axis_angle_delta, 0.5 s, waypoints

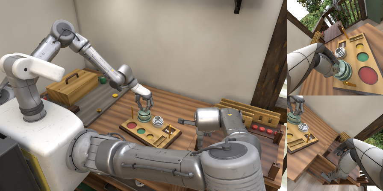R 446 -442 176, 0 0 -100, 100 9 0, 70, tips 12 8 134, 25 94 136, 6 94 135, -11 94 131. L 601 -79 98, 1 -2 -100, -25 97 -2, 9, tips 16 -38 134, 25 -61 136, 7 -64 135, -11 -47 60. Base. Camera -247 -572 866, 71 41 -57, 49 -87 -2

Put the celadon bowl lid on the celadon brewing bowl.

right position: 0.0 0.0 0.0; gripper: 7.0; thumb: 0.0 -0.1 0.0; middle: 0.0 0.0 0.0; ring: 0.0 0.0 0.0
left position: 0.0 0.1 -1.0; rotation: 0.98 -0.16 0.13 0.1; gripper: 0.0; thumb: -0.1 -0.8 -0.3; index: -0.1 0.4 -0.1; middle: 0.0 0.5 -0.2; ring: 0.0 0.0 0.0
base: 0.0 0.0 0.0
